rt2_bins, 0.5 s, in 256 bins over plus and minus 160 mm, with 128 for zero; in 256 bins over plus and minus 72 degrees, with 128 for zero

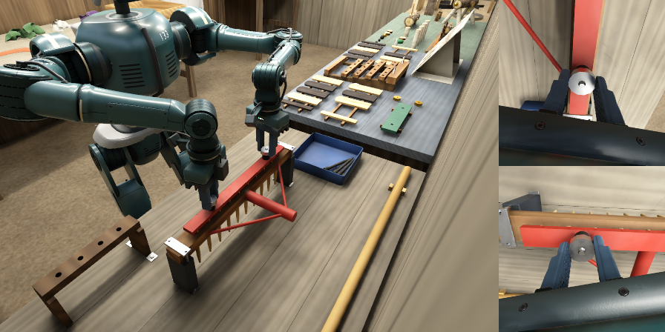R 518 -127 197, 1 0 -100, -43 90 0, 29. L 477 111 199, 0 1 -100, -100 -3 -1, 31. Base. Camera 953 -438 702, -56 56 -61, 71 70 -1

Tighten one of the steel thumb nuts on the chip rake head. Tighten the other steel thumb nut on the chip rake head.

0 128 128 128 128 129 21 253 128 128 128 128 129 21 253 128 128 128
